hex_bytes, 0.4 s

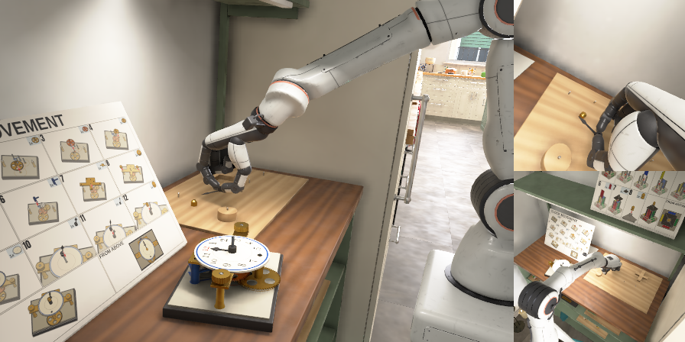R -63 343 961, -6 100 4, -83 -7 56, 0, tips 25 50 154, 26 79 157, 9 63 91, -15 59 82, -31 58 74. Camera 390, 2 29 96, 100 -7 0

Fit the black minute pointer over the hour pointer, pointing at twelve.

BCB4C26757F2802AFEFFF800800800800800800800800800800800800800800800
